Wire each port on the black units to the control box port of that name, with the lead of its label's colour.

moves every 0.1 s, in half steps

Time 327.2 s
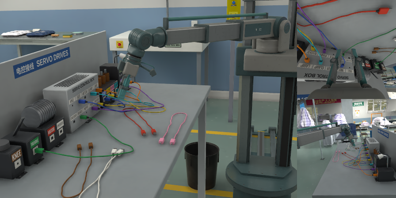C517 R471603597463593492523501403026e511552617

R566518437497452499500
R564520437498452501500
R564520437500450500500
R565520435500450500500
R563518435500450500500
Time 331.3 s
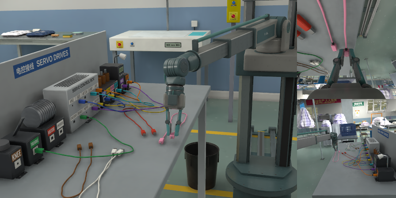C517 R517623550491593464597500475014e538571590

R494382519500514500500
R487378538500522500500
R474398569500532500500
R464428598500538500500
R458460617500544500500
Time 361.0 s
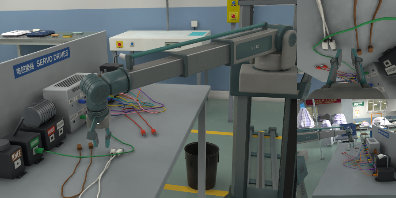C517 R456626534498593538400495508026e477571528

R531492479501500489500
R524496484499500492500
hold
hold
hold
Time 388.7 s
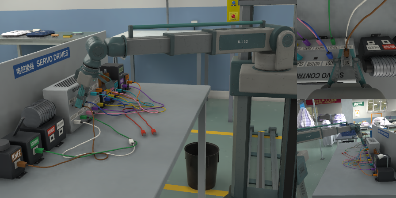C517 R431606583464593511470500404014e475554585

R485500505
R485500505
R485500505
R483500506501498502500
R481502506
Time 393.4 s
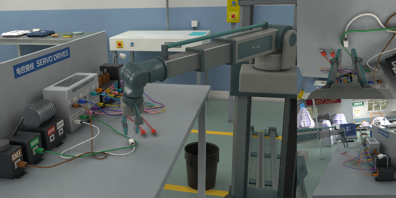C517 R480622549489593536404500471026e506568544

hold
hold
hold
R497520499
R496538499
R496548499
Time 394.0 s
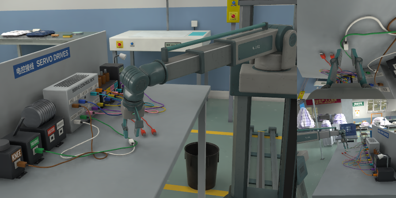C517 R480625549489593536404500471026e506571544

R496542499
R498528501
R500514500
hold
R500506500500502500474
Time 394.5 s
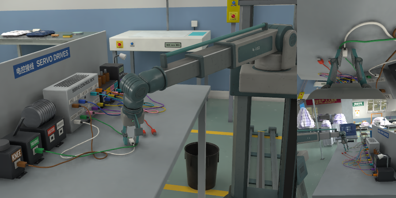C517 R480630549489593536404500471026e505575544

hold
hold
hold
hold
hold
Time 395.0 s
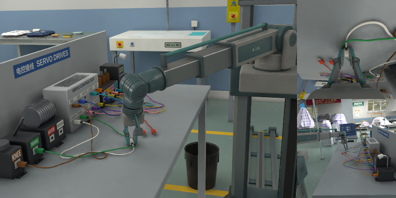C517 R480630549490593536404501472014e505575544

hold
hold
R497482499
R494460500501496502500
R478434503501486502500
R460420507500476500500
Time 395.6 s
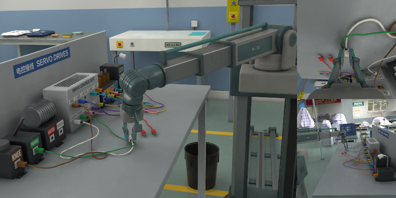C517 R479627549489593536404500471014e505571544

R442428508500464500500
R431444508500456500500
R427462507500452500500
R423472510500450500500
R420478511500450500500
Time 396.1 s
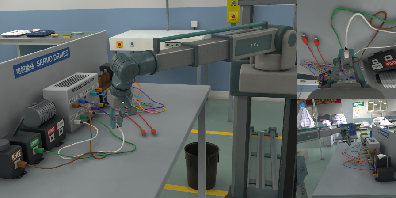C517 R466615551480593531417500444014e498562547

R420480511501448502500
R419484509501450502500
R420486511500450500500
R418490512500450500500
R418496512500450500500
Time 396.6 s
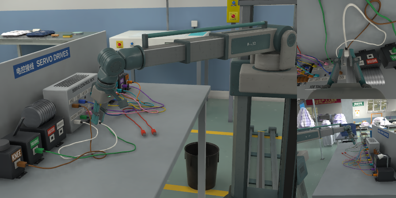C517 R450611553470593522441501419014e488559553

R416506513498450501500
R414518515498452501500
R417536516501462502500
R426552518501472502500
R442558515
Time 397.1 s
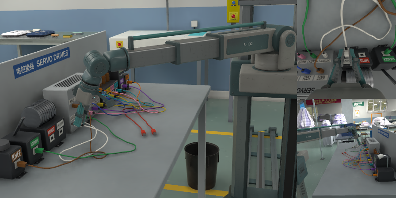C517 R434614556465593513466500406014e475563561

R458552512
R475534508
hold
R496506501
hold
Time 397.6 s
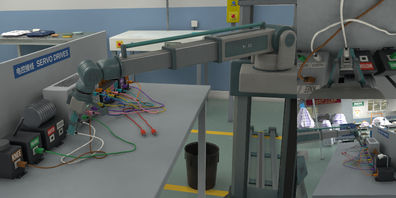C517 R427623558464593511471500404014e470569562

hold
R497500499
R494500500
R488498502
R486498502
R484498503
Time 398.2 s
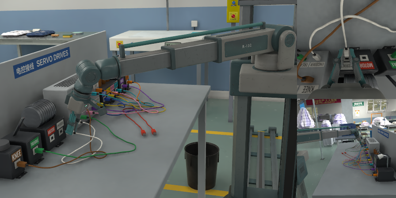C517 R426622558464593511471500404014e469569562

R485500505
R485500505
R485500505
R485500505
R485500505
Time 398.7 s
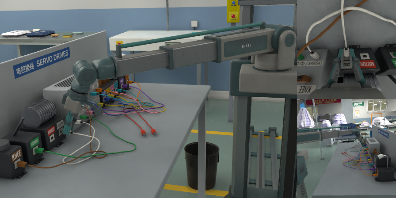C517 R423623559464593511471500404014e466569563

R485498505
R485498505
R483500506
R481500506501500504500
R480500504
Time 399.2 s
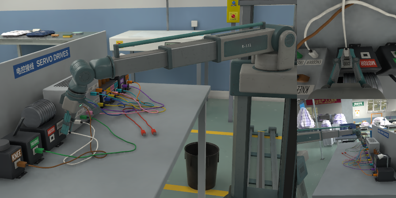C517 R421623559465593511471500404014e464568564

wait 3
R489500504
hold
R490500503
R496500501
R502500499501500502500
hold
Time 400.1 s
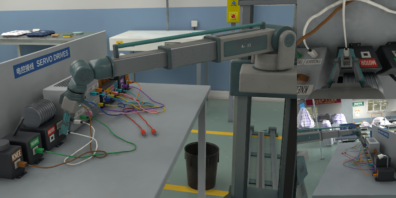C517 R420623559464593511471500404014e463569564

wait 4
R503500501
R504500501
hold
hold
R500500500500500500500
hold
hold
hold
R500500500500500500512
hold
hold
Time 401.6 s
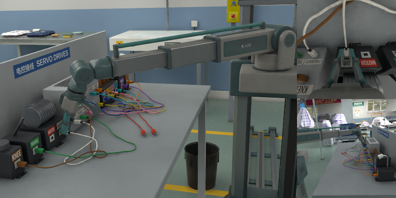C517 R420623559464593511471500404016e463569564

hold
hold
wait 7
R511476496
R525450494500498500500
R547426495500488500500
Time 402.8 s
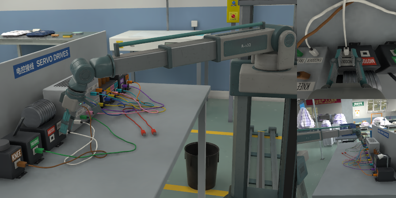C517 R422620559464593511471500404026e465566563

R561422499500476500500
R567434506500464500500
R566452508500456500500
R560472510500452500500
R554482512500450500500
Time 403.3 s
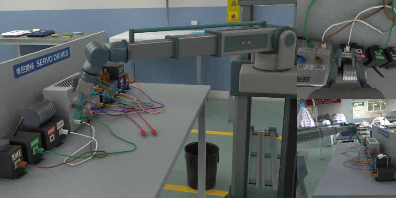C517 R434607560463593503494500400026e478555569

R552490512500450500500
R550494513500450500500
R552498512500448500500
R552500512500448500500
R552502512500450500500
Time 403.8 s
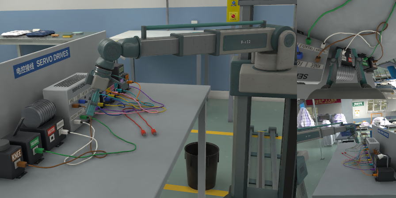C517 R445606562464593490529501404026e488554578

R551504515500450500500
R551506515500450500500
R550508513499450498500
R550510513499450498500
R550510513499450498500
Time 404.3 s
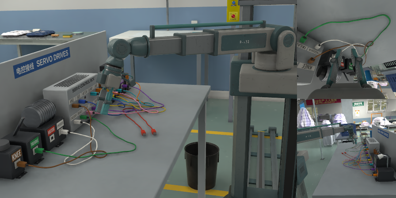C517 R455607565470593478560500420026e495555587

R550512513500450500500
R550512513500448500500
R550512511500448500500
R548512512500450500500
R548514512500450500500
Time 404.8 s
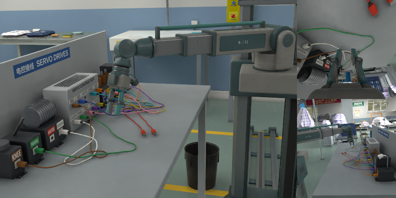C517 R464609567479593470582500443026e500557593

R548514512500450500500
R548514512500450500500
R548514512499450498500
R548514512499450498500
R550516511499450498500
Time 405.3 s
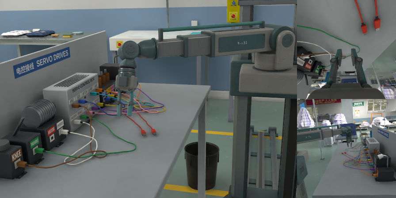C517 R475613569492593464598500478026e503560598

R550516513500450500500
R552520512500450500500
R557524513500454500500
R557532513500460500500
R547540510500472500500
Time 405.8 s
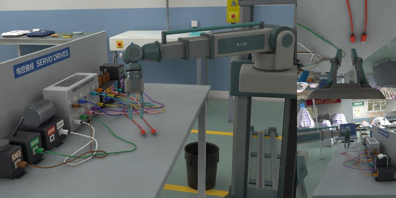C517 R485617572504593463599500511026e507563601

R534546508500482500500
R518536505
hold
R503508501500498500500
hold
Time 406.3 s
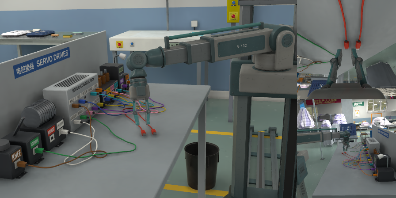C517 R490623573507593463598500519026e510568602

R500500500
hold
R500510500
R502530499500502500500
R502544499
R500544500
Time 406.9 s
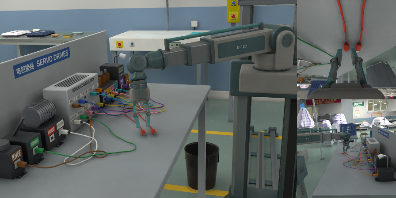C517 R490627573507593463598500518026e510571602

R500534500
R500520500
hold
hold
R500500500500500500474
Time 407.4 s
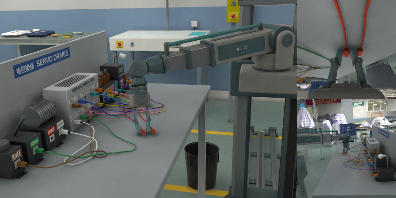C517 R490631573507593463598500518026e510575602

hold
R500500500
hold
hold
hold
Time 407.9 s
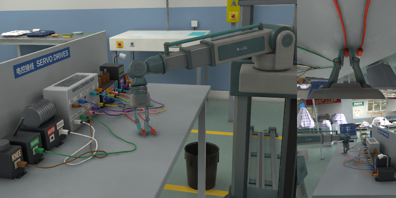C517 R490631573507593463598500518014e510575602

hold
hold
R500478500
R497456503500504500500
R489434510500516500500
R480428517500528500500
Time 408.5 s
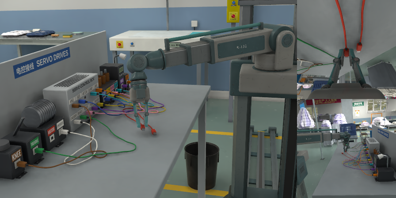C517 R489625573506593463599500516014e510571602

R474438523499540498500
R473452526500546500500
R473466526500550500500
R473474526500552500500
R471480526500552500500
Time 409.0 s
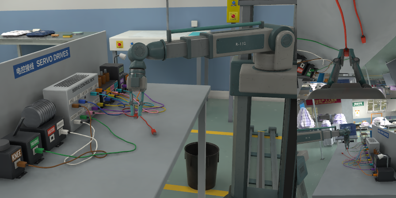C517 R484615579493593463598500482014e511562606

R469482527500552500500
R469482527500550500500
R469484527500550500500
R471486526500552500500
R471488526501552502500
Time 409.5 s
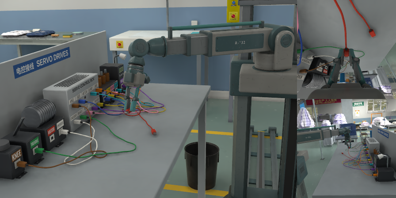C517 R477612584481593468586499448014e512560609

R471488526501552502500
R469488527501550502500
R469488527500550500500
R468486525500552500500
R468486525500552500500
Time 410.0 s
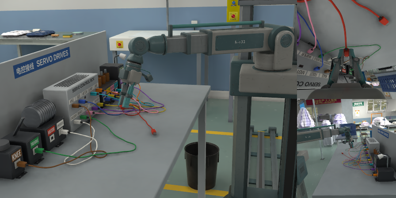C517 R471610589471593477562500422014e512558609

R468486525500552500500
R469488527500550500500
R467488528500550500500
R469488527500552500500
R466488526502552499500
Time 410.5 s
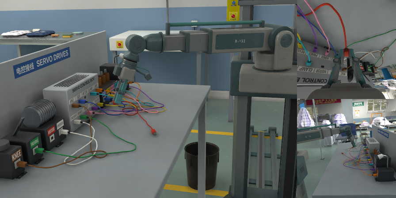C517 R465607595465593488531500405014e510555608

R468488525502552499500
R466488526503550501500
R466488526501552502500
R464490526501552502500
R459490528500550500500
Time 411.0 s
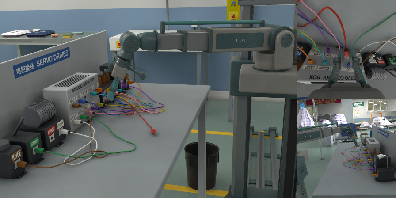C517 R458605600462593502495500400014e504553606

R454492532500548500500
R440496536500540500500
R433504539500532500500
R433512532500520500500
R441516525
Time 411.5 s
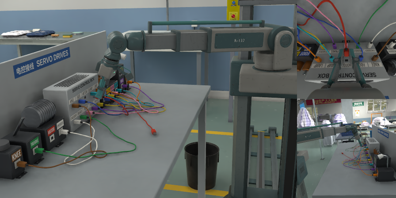C517 R446605607464593511472500404014e492553607

R461514515
hold
hold
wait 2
R498500501
R494498502
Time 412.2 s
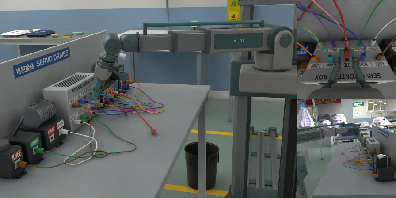C517 R442606608464593511471500404014e487555608

R489498504
R487498504
R485498505
R484498503
R484498503
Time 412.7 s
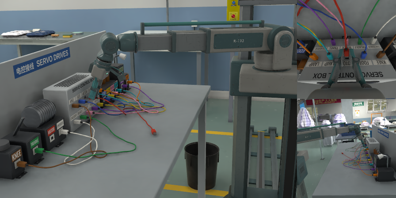C517 R440606609464593511471500404014e485554608

R485500505
R485500505
R485500505
R487500504
R485500505
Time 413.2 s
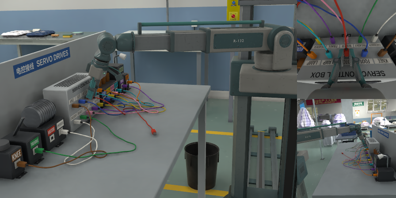C517 R438606610465593511471500404014e482554609

R481500506
R480500504501500502500
R478500505501500504500
R478502505
hold
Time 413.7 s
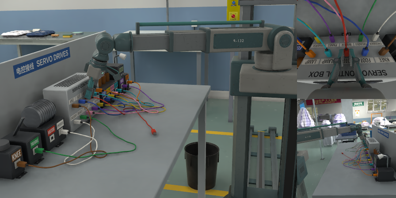C517 R436606610465593511471500404014e480554609

hold
hold
R494500502
R500500500501500502500
R502500499
hold
